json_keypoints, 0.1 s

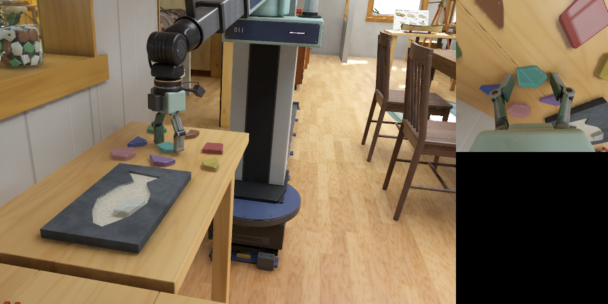R 722 -131 19, 0 0 -100, 56 83 0, 68. Camera 1594 184 357, -92 -17 -36, -20 98 4
{"arm": {"points": [721.5, -130.5, 138.9, 697.3, -167.2, 18.8, 746.7, -93.8, 19.0]}}

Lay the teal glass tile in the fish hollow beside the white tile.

{"arm": {"points": [721.4, -130.5, 137.9, 704.5, -156.4, 17.8, 739.4, -104.6, 18.0]}}
